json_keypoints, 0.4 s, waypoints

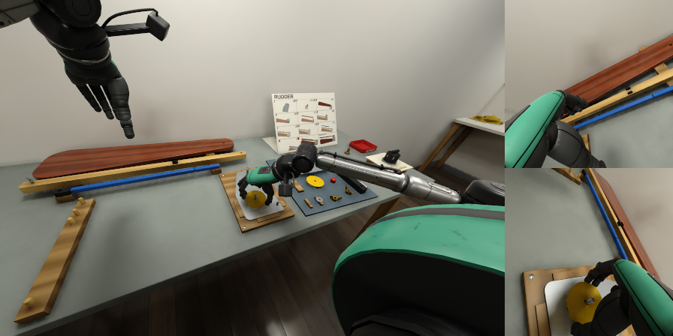R 427 -305 50, 8 -6 -100, 83 55 3, 64, tips 15 7 124, 24 84 125, 7 87 125, -9 41 65, -22 39 59. L 575 -38 292, 0 0 -100, -100 0 0, 96, tips 15 12 123, 21 -106 124, 4 -106 125, -13 -107 122, -28 -104 102. Base. Head -35 30. Camera 132 -52 446, 64 -50 -58, -57 -82 8
{"right": {"points": [417.2, -297.9, 168.9, 391.7, -328.1, 48.2, 461.4, -281.8, 50.8], "thumb": [14.8, 6.8, 123.9], "index": [23.9, 83.8, 125.2], "middle": [6.6, 87.1, 125.1], "ring": [-9.5, 40.7, 65.2], "little": [-21.7, 38.8, 58.5]}, "left": {"points": [575.0, -38.0, 412.1, 516.9, -37.9, 292.1, 632.9, -37.9, 292.1], "thumb": [15.1, 12.0, 123.1], "index": [21.1, -105.7, 124.2], "middle": [4.0, -106.2, 125.3], "ring": [-12.5, -106.9, 121.6], "little": [-28.1, -104.4, 102.2]}, "base": [0.0, 0.0, 0.000], "head": [-0.611, 0.517]}

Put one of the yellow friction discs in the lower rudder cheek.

{"right": {"points": [416.9, -297.4, 154.5, 392.3, -327.2, 33.8, 460.3, -282.0, 36.4], "thumb": [15.0, 8.0, 123.9], "index": [23.7, 82.1, 125.2], "middle": [6.5, 86.7, 125.1], "ring": [-9.5, 40.8, 65.4], "little": [-21.5, 38.8, 58.6]}, "left": {"points": [574.9, -38.2, 412.2, 516.9, -38.1, 292.2, 632.9, -38.1, 292.2]}}
